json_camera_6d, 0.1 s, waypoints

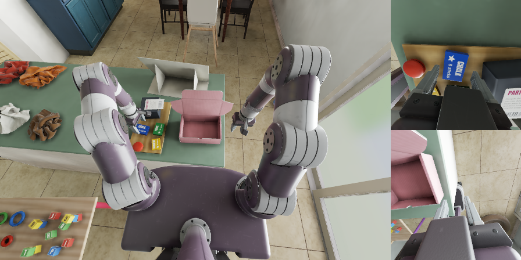R 219 -5 800, -7 46 89, 100 8 4, 40. L -328 -26 897, 0 48 88, 25 -85 46, 78. Base. Head 3 62. Camera 844, 0 -47 -88
{"right": {"position": [0.219, -0.005, 0.800], "rotation": [0.049, -0.885, 0.463, 0.996, 0.077, 0.043], "gripper": 0.040}, "left": {"position": [-0.328, -0.026, 0.897], "rotation": [-0.969, -0.219, 0.117, 0.248, -0.851, 0.462], "gripper": 0.078}, "base": [0.000, 0.000, 0.000], "head": [0.051, 1.081]}

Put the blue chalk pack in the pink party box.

{"right": {"position": [0.219, -0.004, 0.800], "rotation": [0.049, -0.885, 0.464, 0.996, 0.078, 0.043], "gripper": 0.040}, "left": {"position": [-0.328, -0.012, 0.923], "rotation": [-0.966, -0.231, 0.120, 0.260, -0.849, 0.459], "gripper": 0.078}, "base": [0.000, 0.001, 0.000], "head": [0.047, 1.081]}
